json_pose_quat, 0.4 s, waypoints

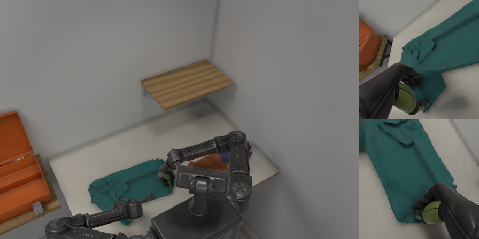R 412 -125 19, -32 -13 -94, 88 33 -35, 0, tips 14 38 125, 22 49 125, 4 48 126, -13 47 122, -28 49 109. L 360 134 24, 0 -1 -100, -98 -19 0, 44, tips 15 -17 124, 21 -76 125, 4 -76 125, -13 -77 122, -28 -78 109. Base. Camera -413 401 1429, 59 -41 -70, -54 -84 5
{"right": {"position": [0.412, -0.125, 0.019], "rotation": [0.098, -0.558, -0.811, 0.146], "gripper": 0.000, "thumb": [0.014, 0.038, 0.125], "index": [0.022, 0.049, 0.125], "middle": [0.004, 0.048, 0.126], "ring": [-0.013, 0.047, 0.122], "little": [-0.028, 0.049, 0.109]}, "left": {"position": [0.360, 0.134, 0.024], "rotation": [0.003, 0.772, -0.635, 0.001], "gripper": 0.044, "thumb": [0.015, -0.017, 0.124], "index": [0.021, -0.076, 0.125], "middle": [0.004, -0.076, 0.125], "ring": [-0.013, -0.077, 0.122], "little": [-0.028, -0.078, 0.109]}, "base": [0.000, 0.000, 0.000]}

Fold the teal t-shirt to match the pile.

{"right": {"thumb": [0.017, 0.063, 0.115], "index": [0.020, 0.036, 0.120], "middle": [0.005, 0.042, 0.122]}, "left": {"position": [0.360, 0.134, 0.022], "index": [0.021, -0.077, 0.125], "ring": [-0.013, -0.076, 0.122]}}
